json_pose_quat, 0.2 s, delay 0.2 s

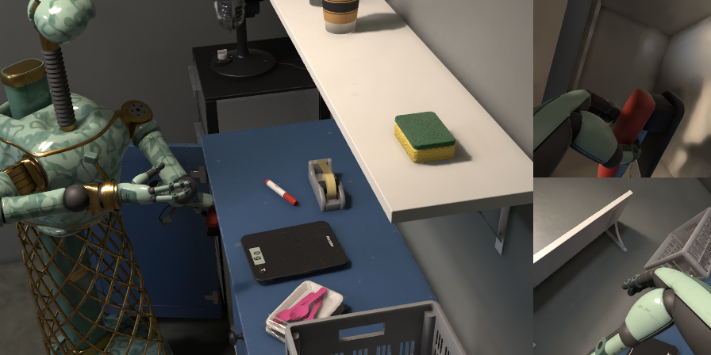R 461 -39 1078, 20 98 6, 98 -20 1, 81, tips 13 -10 103, 18 89 104, 3 90 105. L 169 351 619, 2 51 -86, -78 -53 -33, 25, tips 13 -21 104, 17 -57 105, 4 -60 105. Camera 1435 -872 1907, -55 63 -55, 77 63 -4
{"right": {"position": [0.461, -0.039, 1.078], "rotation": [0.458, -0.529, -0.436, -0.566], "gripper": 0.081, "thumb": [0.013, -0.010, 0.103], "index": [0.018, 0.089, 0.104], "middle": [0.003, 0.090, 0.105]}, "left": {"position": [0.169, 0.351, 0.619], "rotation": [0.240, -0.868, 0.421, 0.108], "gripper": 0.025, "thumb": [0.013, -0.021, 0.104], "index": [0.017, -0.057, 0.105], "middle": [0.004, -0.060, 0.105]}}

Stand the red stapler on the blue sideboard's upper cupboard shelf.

{"left": {"position": [0.184, 0.380, 0.615], "rotation": [0.211, -0.808, 0.542, 0.098], "gripper": 0.010, "thumb": [0.013, -0.041, 0.098], "index": [0.017, -0.043, 0.101], "middle": [0.004, -0.050, 0.102]}}
